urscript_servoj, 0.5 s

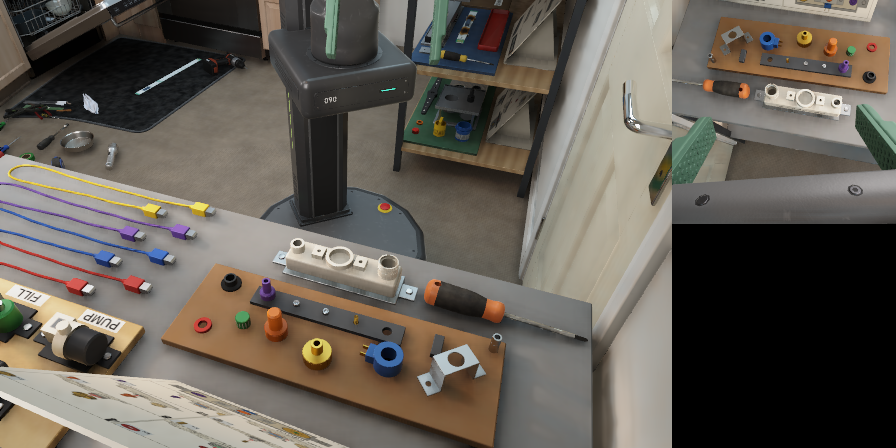R joints 3 15 113 -47 21 -118, 534 -127 284, 57 -29 -77, -43 -90 2, 110. Torso joints 470. Camera 1055 -367 527, -70 24 -67, 33 94 0
servoj([0.0509, 0.2679, 1.9641, -0.8133, 0.3632, -2.0665])
rq_move(0)
set_torso([0.470])

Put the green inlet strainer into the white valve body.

servoj([0.2061, 0.4353, 1.6207, -0.4642, 0.5614, -2.4149])
